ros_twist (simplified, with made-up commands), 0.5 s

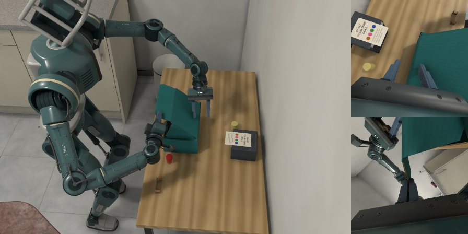R 413 -90 217, 1 100 0, -41 1 -91, 2. L 591 1 134, 9 -49 -86, -100 -6 -7, 50. Base. Camera 605 -1126 1346, -8 67 -74, 100 9 -3

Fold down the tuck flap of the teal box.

right_twist: {linear: {x: -0.004, y: 0.000, z: -0.036}, angular: {x: -0.01, y: -0.68, z: -0.01}}
right_gripper: {position: 0.000}
left_twist: {linear: {x: 0.000, y: 0.000, z: 0.000}, angular: {x: 0.00, y: 0.00, z: 0.00}}
left_gripper: {position: 0.050}
cmd_vel: {linear: {x: 0.000, y: 0.000}, angular: {z: 0.000}}
